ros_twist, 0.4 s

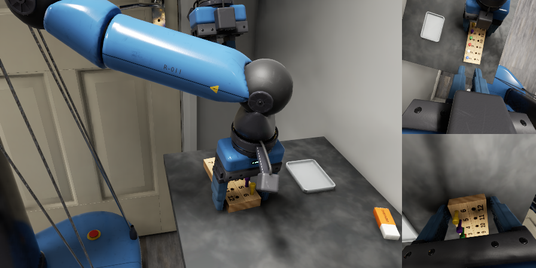R 444 -345 17, -2 17 -98, -99 -11 0, 75. L 447 -199 181, 5 -42 -91, -99 -11 0, 17. Camera 282 -778 418, 18 84 -52, 98 -20 0

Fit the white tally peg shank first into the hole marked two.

right_twist: {linear: {x: 0.008, y: -0.066, z: 0.152}, angular: {x: 0.00, y: 0.00, z: 0.00}}
right_gripper: {position: 0.075}
left_twist: {linear: {x: 0.000, y: 0.000, z: 0.000}, angular: {x: 0.00, y: 0.00, z: 0.00}}
left_gripper: {position: 0.017}
